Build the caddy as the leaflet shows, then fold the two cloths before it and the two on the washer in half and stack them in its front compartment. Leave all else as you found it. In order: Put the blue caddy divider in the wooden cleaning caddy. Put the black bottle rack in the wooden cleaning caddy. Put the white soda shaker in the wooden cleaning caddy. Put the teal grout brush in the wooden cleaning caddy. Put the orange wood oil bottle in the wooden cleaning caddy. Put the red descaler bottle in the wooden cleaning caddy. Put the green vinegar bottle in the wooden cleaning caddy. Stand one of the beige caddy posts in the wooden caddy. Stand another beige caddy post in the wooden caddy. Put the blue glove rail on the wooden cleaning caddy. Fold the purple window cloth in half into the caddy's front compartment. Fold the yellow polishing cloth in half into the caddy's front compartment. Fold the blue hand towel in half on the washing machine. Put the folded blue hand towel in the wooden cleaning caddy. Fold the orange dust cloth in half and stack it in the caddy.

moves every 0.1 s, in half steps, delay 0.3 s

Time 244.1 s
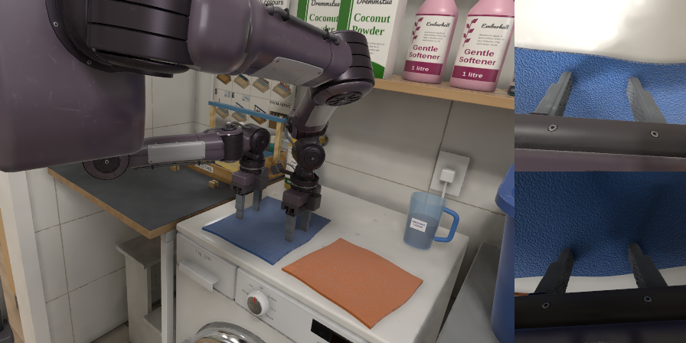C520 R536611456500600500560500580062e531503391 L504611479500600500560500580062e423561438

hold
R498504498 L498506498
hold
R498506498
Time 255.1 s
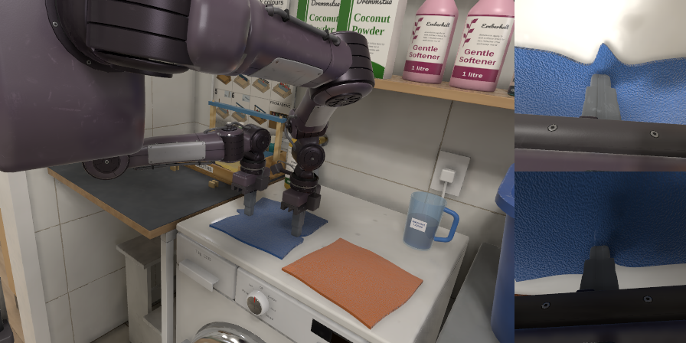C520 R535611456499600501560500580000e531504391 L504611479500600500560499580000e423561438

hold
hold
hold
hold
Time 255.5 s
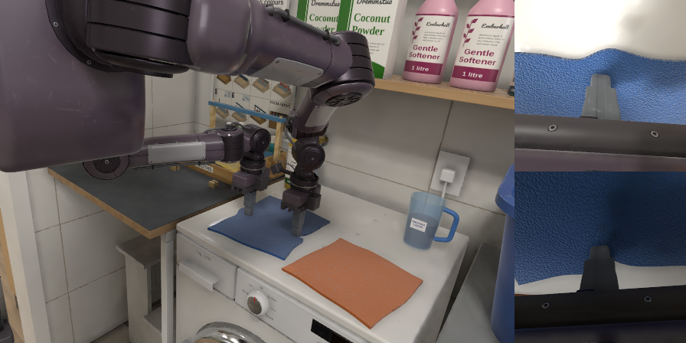C520 R535611456499600501560500580000e531503391 L504612479500600500560500580000e423561438

hold
R498500498500500500511 L500498498500500500511
hold
L498500498
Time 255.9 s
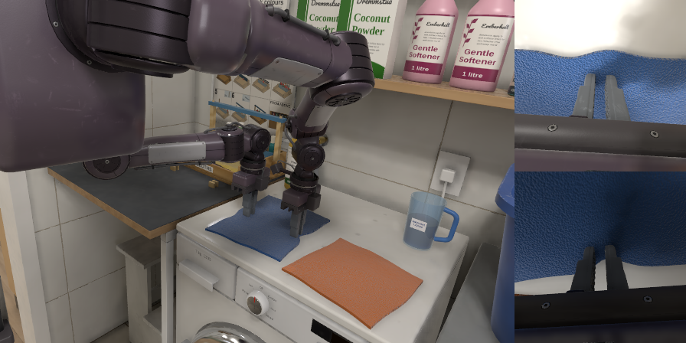C520 R535611456499600501560500580011e531503391 L504612480500600500560500580011e423560438

R499498496
R499498496500500500511 L498500498500500500511
hold
hold
hold
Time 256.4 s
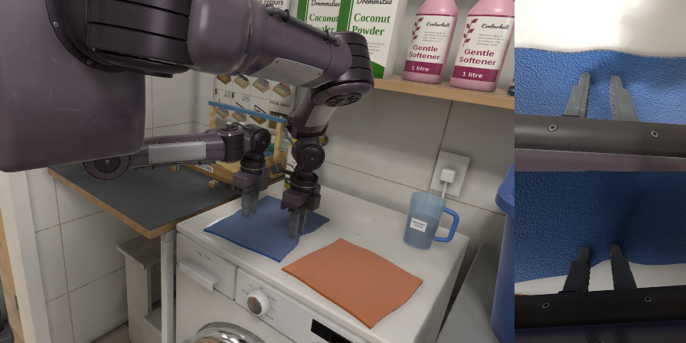C520 R535611456499600500560500580022e531503391 L504612479500600500560500580022e423560438

R498500498500500500511 L498498498500500500511
hold
hold
R498498498
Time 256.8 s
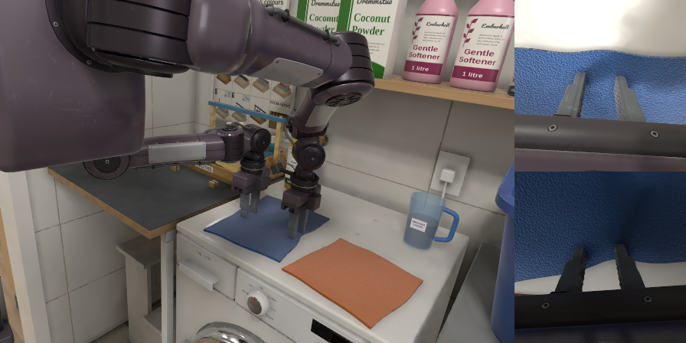C520 R535611456499600500560500580040e531504391 L504612479500600500560500580040e423560438

R498498498500500500511 L498500500500500498511
hold
hold
hold
R498500498502500500511 L498500498500500500512
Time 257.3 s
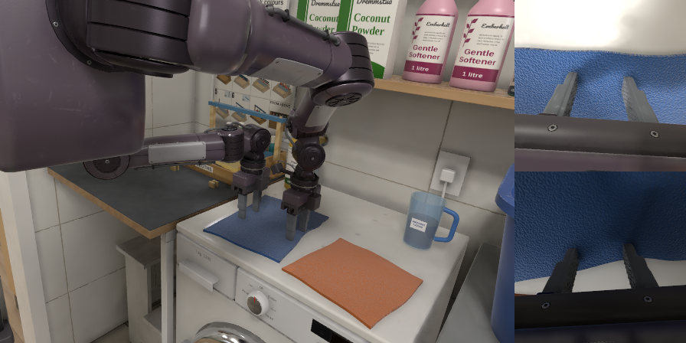C520 R535611456499600500560500580054e531504391 L504612480501600500560500580054e423561438

hold
hold
hold
hold
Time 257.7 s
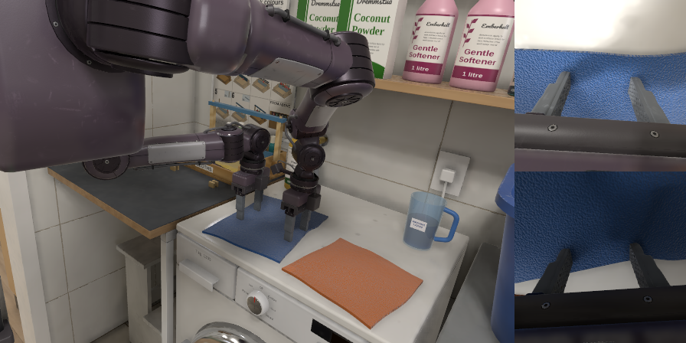C520 R535611456499600501560500580065e531504391 L504612480501600500560500580066e423561438

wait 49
R499496496498500498500 L496496499500500502500
R501492494498500498496 L494492499500498502495
R500484500498494498500 L490484497500494500500
R499480506498488498497 L485480496500488500496
R495484511500486498500 L485484496500486502500
R498490512500488498500 L486490498500486502500
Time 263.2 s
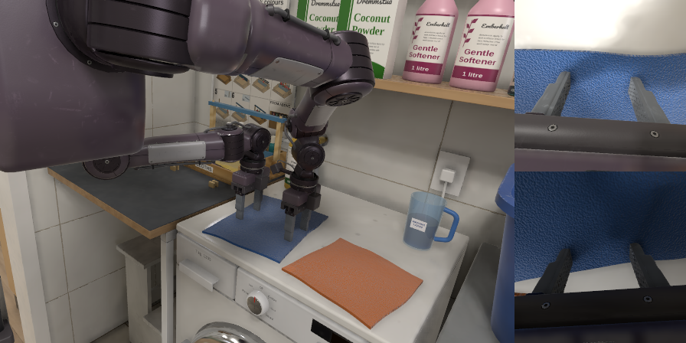C520 R535611456500600500560500580065e531503391 L504611480500600500560500580067e423561438

R499494506500492500500
R498498500
L499498496
hold
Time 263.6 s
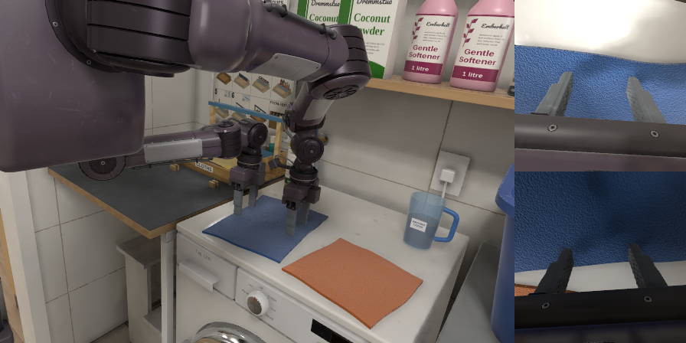C520 R535608458501600499552500585062e529501394 L501608479499600500552500586063e421561438

L498498498
hold
hold
hold
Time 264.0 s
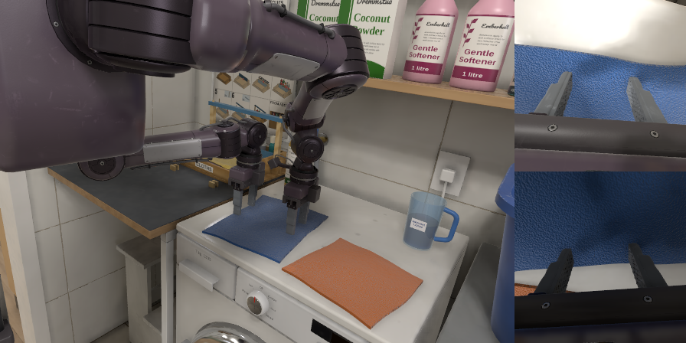C520 R535608458501600499551500586062e529501394 L501608479499600500551501586063e421561438

R500502498 L500504500
R498508500 L500508500
R498512502500498500500 L500510500500498498500
R498512502 L500512500
R496508503 L498512500
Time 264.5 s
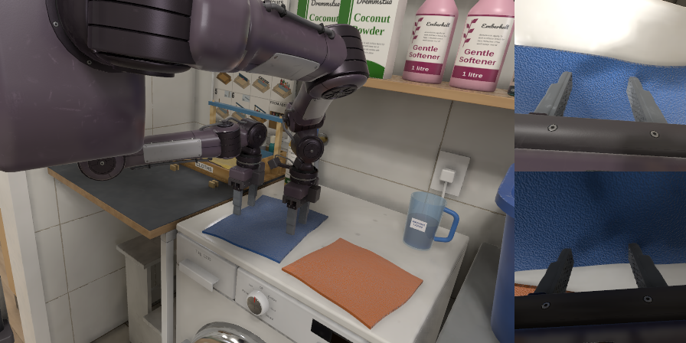C520 R535608459501600499551500586062e529501394 L501608479499600500551501586063e421561438

R496506501 L498508502
hold
hold
L500498498502498500500
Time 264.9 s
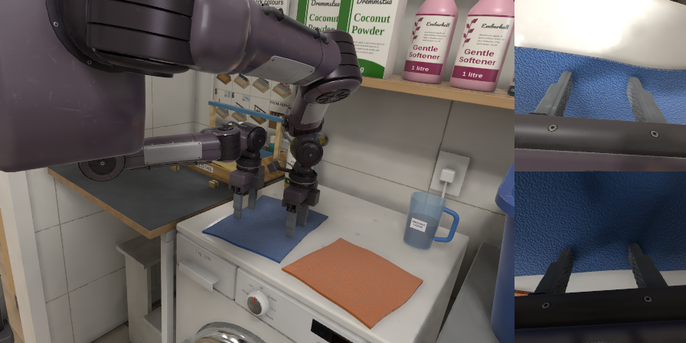C520 R535611460501600499550501586062e527504396 L501611479500600500550500586063e421561438

hold
L498500498500500500500
R499500496
R499502496 L498502498
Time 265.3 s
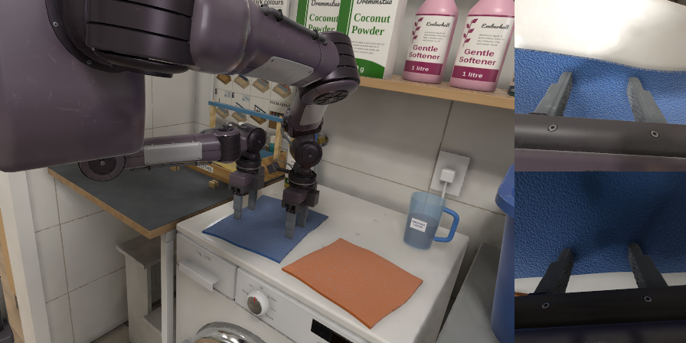C520 R535611460501600499550500586062e527504396 L501611479500600500550500587063e421561438

R499504496 L498506498
L498508498
R497504496 L498510498
hold
R498506498 L498508498
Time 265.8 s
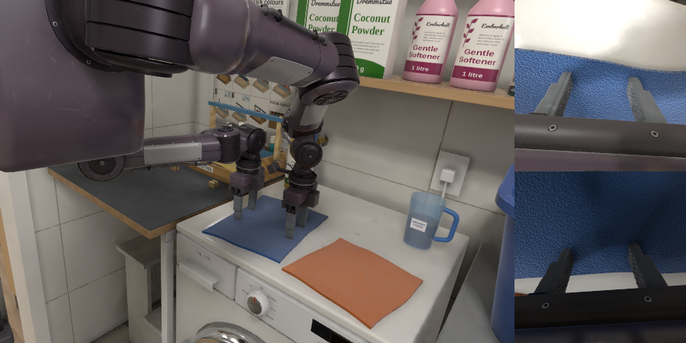C520 R535612460501600499550500586062e527504396 L501612480500600500550500587063e421561438

hold
hold
hold
L498508498500500500490
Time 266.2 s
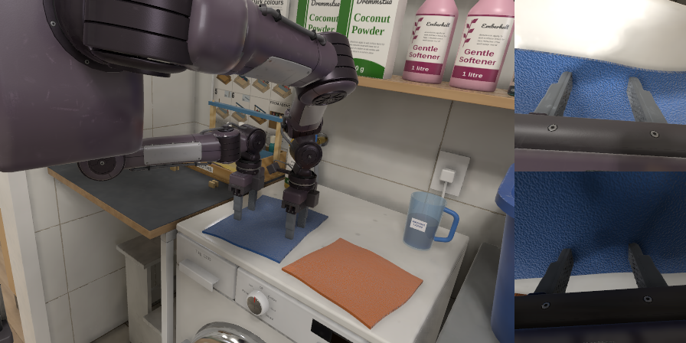C520 R535612460501600499550500586062e526504396 L501612480500600500550500587063e421561438

L498506498500500500490
L498508498500500500490
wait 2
L498506498500500500503
L498508500500500500495
hold
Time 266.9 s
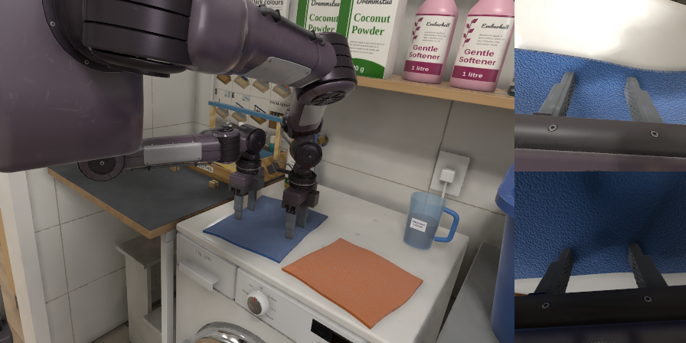C520 R535612460501600499550500586062e526505396 L501612479500600500550500587053e421561438

hold
hold
R499506496 L496506499
hold
L498508498500500502493
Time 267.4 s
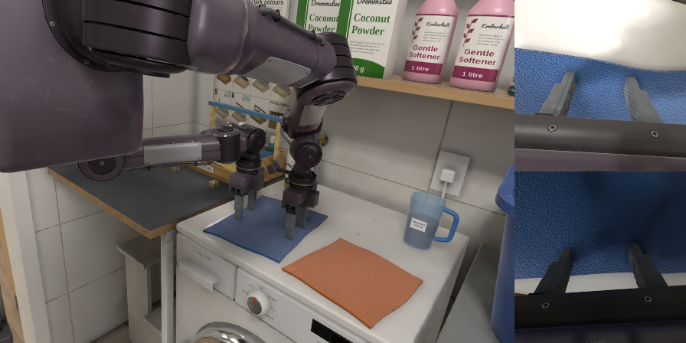C520 R535612460501600499550500586062e526505396 L501612480501600500550500587049e421561438

hold
L498508498500500500492
hold
L496508499500500500493
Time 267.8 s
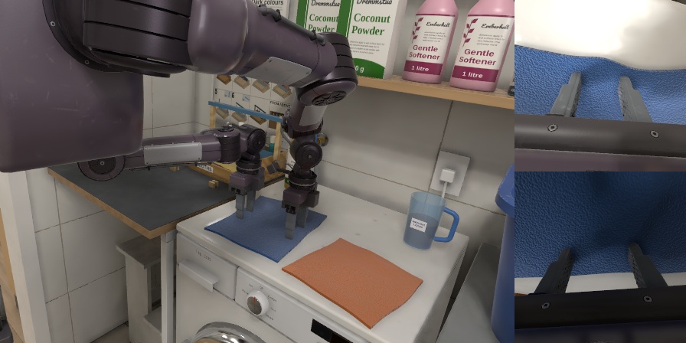C520 R535612460501600499550500586062e526504396 L501612479500600500550500587042e421561438

hold
R497506496500500500500 L496508501
hold
R500500498 L500500500500500500500
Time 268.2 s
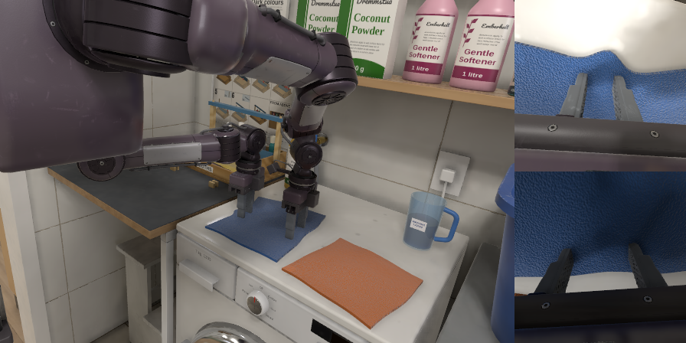C520 R535612460500600499550500586062e526505396 L502612479501600500550499587028e421561437

hold
L498502498500500500503
R498500498 L498500498
hold
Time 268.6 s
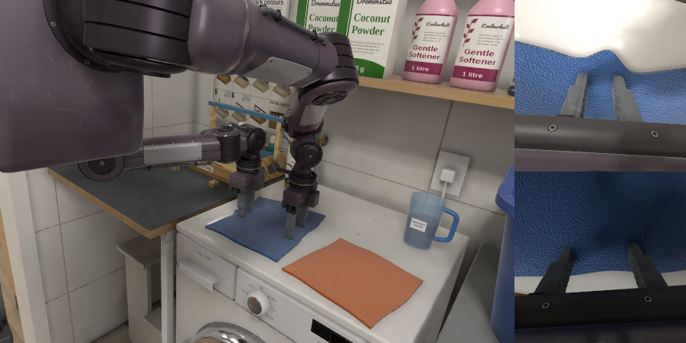C520 R535612460500600500550500586062e527504396 L502612480501600500550499587028e421561437

R498502498 L498502498500500500490
R497506496 L498508498500500500495
R497510496 L498512498
R497512496 L498514498
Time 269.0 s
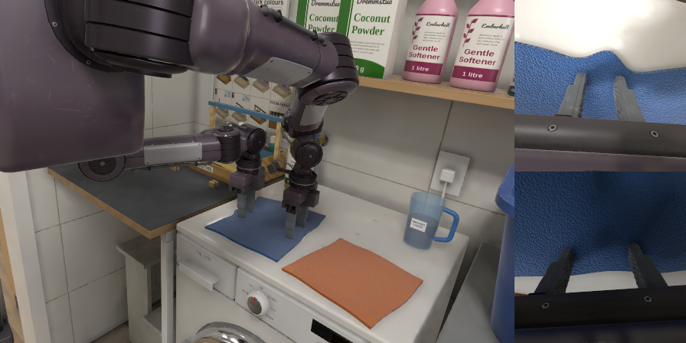C520 R535612460500600499551500586062e526504396 L502612479501600500550499587031e421561437

R499514496 L496516501500500500505
hold
R497516496 L496516499500500502500
L496518499
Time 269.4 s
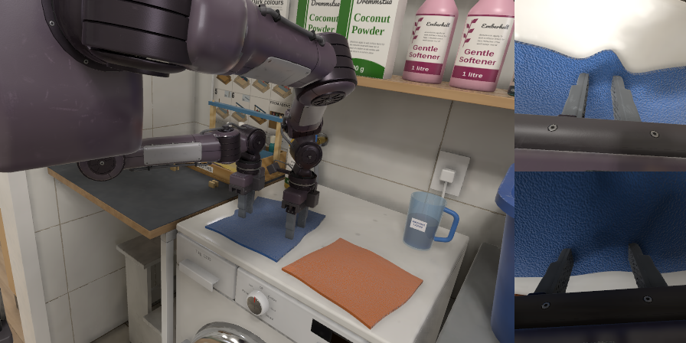C520 R535612460501600500551500586062e526505396 L502612479502600500550499587027e421561437

R499518496
hold
hold
R497516496
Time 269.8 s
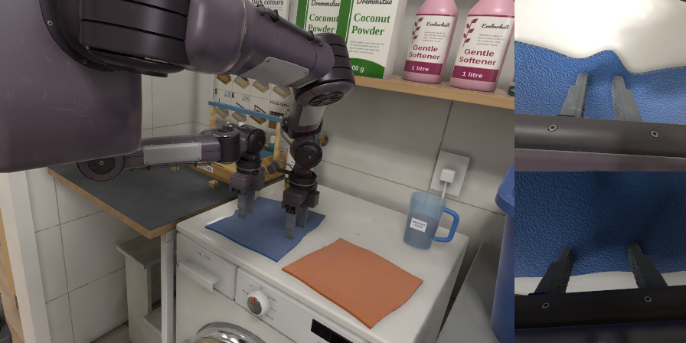C520 R535612460501600500551500586062e526505397 L502612479502600501550499587027e422561437

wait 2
L496518499500500502493
L496516499
hold
L496518501498500500490
L496518501498500500493
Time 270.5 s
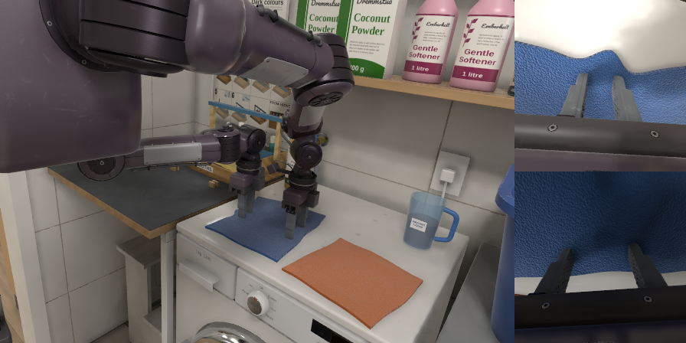C520 R535612460501600500551500586062e526505397 L502612479501600501550499587027e422561438

L494518499500500502503
hold
hold
hold
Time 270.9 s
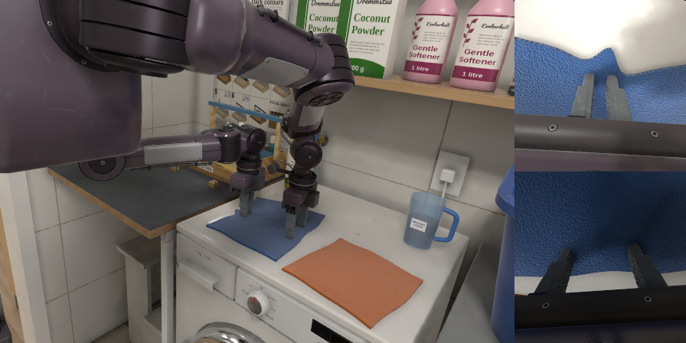C520 R535612460501600500551500586062e526505397 L502612479502600500550499587014e422561437

hold
L494516499
R499514496 L494514499
R499512496 L494512499
R497510496
R497510496500500500506 L494510499
R499508496
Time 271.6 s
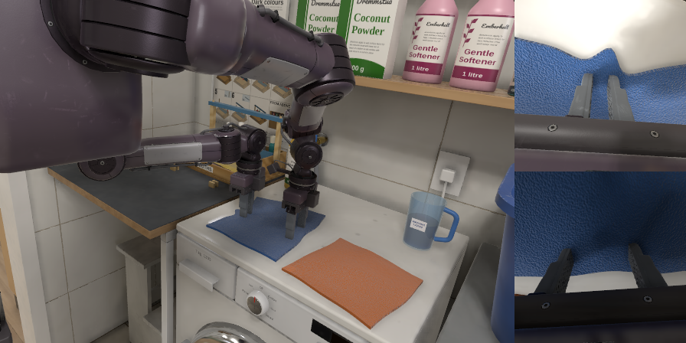C520 R535612460500600500550500586062e526505397 L502612479501600501550499587016e422561438

hold
hold
hold
R497508496
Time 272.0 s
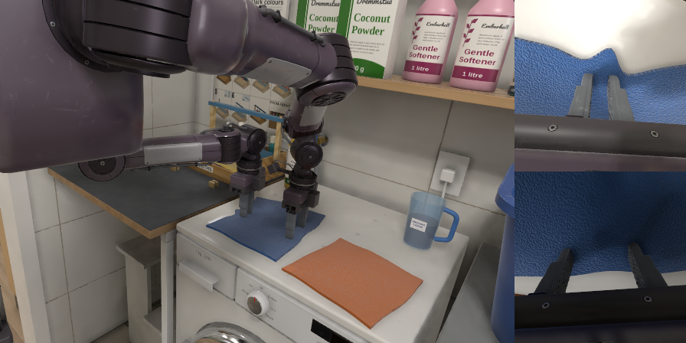C520 R535612460500600500550500586063e526505396 L502612479501600501550499587017e422561437

R497508496500500500506
L494508501
R497508494498500500507
L494510501
hold
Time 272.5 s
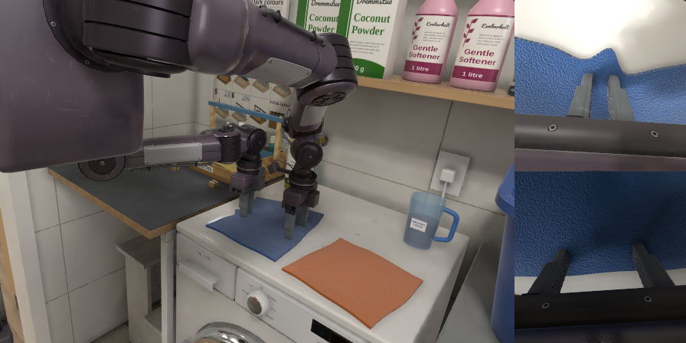C520 R535612460500600500551500586072e526505396 L502612479501600501550499587017e421561437

hold
hold
hold
hold
L494508499
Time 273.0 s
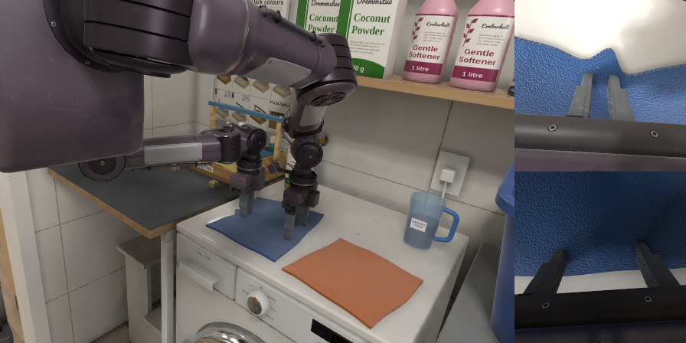C520 R535612460500600500551500586078e526505396 L502612479501600500550499587017e421561437

L494506499500500500509
R497506494
hold
R497504494
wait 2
L496506499500500502509
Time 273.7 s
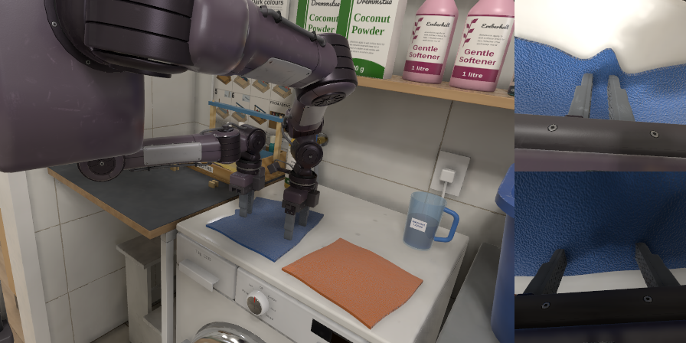C520 R535612460500600500551500586078e526505396 L502612479502600500550499587017e421561437

R499506494
L496506499500500500509
R499504494 L496506501
R501504494 L496506501500500502509
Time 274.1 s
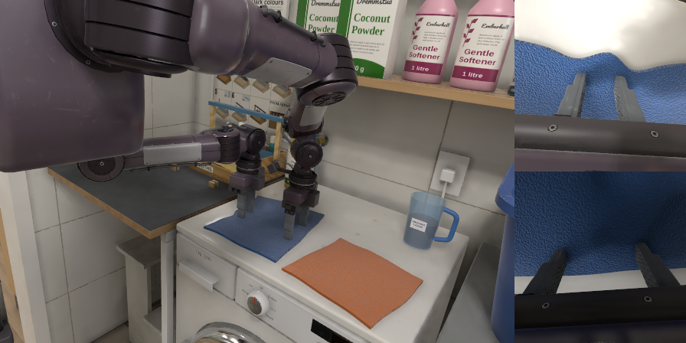C520 R535612460500600500551500586079e526505396 L502612479501600500550499587034e421561437

R503504492
L494506499500500500508
R503506494
R503504494 L494506499
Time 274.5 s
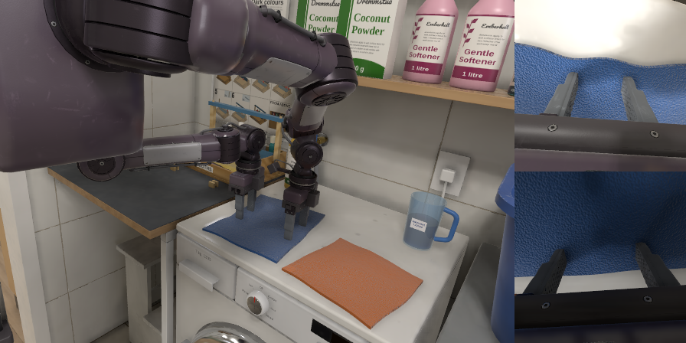C520 R535612460500600500551500586079e526505396 L502612480501600500550499587051e421561437

R503504494
R505506493 L494508501
R505504493
R505504491500500498500
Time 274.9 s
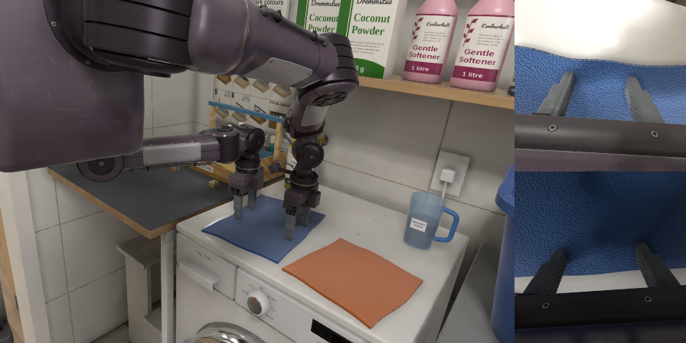C520 R536612460500600500551500586079e527505396 L501612480501600500550499587059e421562437

hold
hold
R501498496 L496498499
R499490496 L497490496
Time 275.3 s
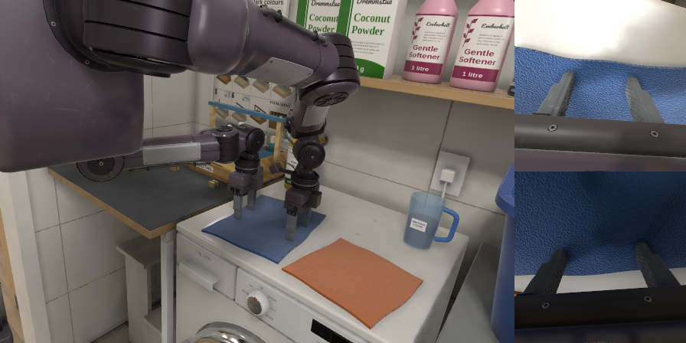C520 R536612459500600500551500586079e527505395 L501612480502600500550499587059e421562437

R496486497 L499488496500504502500
R491488495500504500525 L501486496501506504540
R491492495 L502490498500504502540
L500496498500502500540
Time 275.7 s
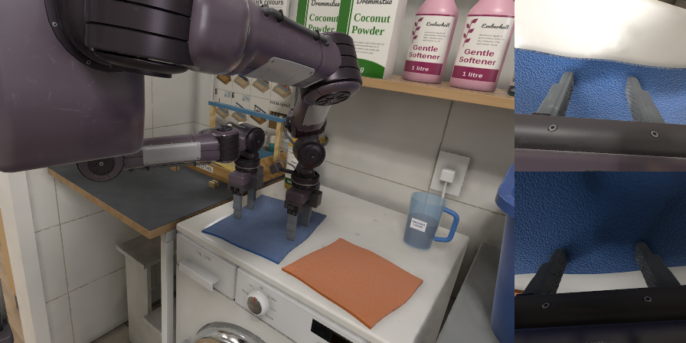C520 R537611459500600500551500586079e528504395 L501611480501600500550500587059e420562437

L498500498500502500540
L498500498500500500540
L498498498500500500538
L498498498
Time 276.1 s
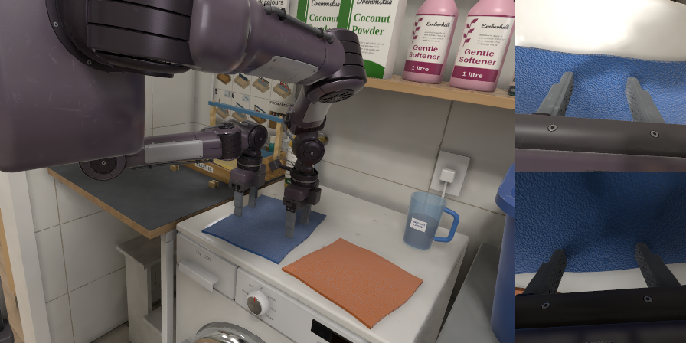C520 R536609459500600500552500585079e529503394 L501609480499600500552500585059e421561438

hold
hold
hold
R498500498
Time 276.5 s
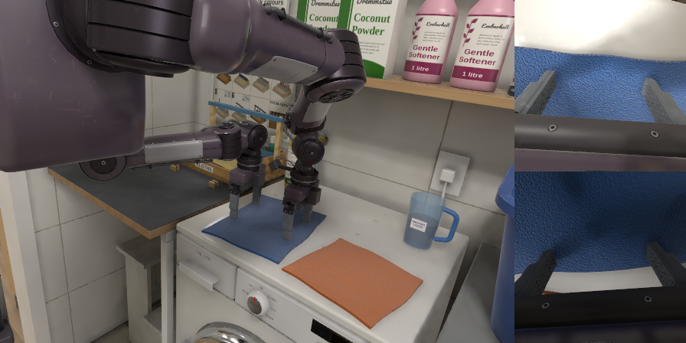C520 R536609459500600499552500585104e529503394 L501609480499600500553500585103e421561438

R498504498 L498504498
R497508496 L500510498
R497510496 L500510498
R500508498 L498506500
hold
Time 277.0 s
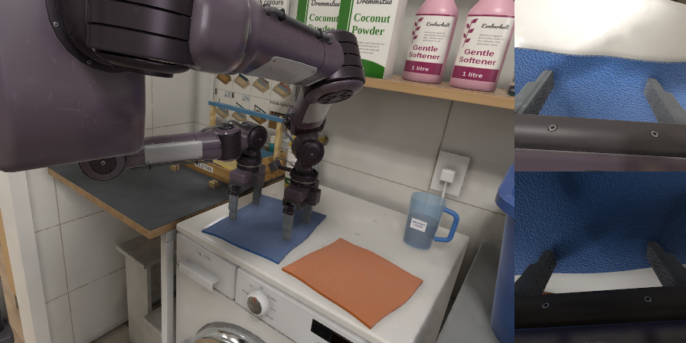C520 R536610459500600499552500585104e528503394 L501610480499600500553501585104e421561438

L498500498
hold
hold
hold
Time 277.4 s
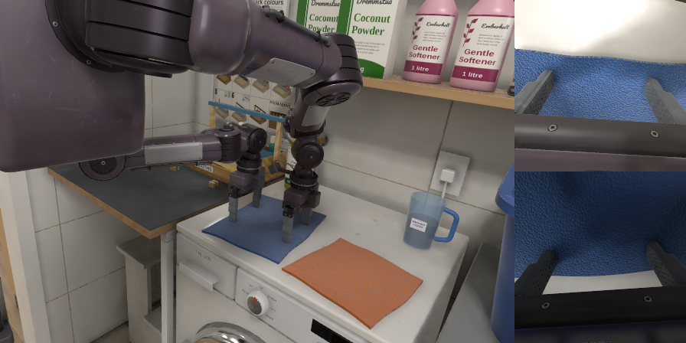C520 R536612459500600500552500585104e528504395 L501612480499600500553500585104e421561438

hold
R498502498 L498504498
L498506498
R498504498 L498506498
L498508498
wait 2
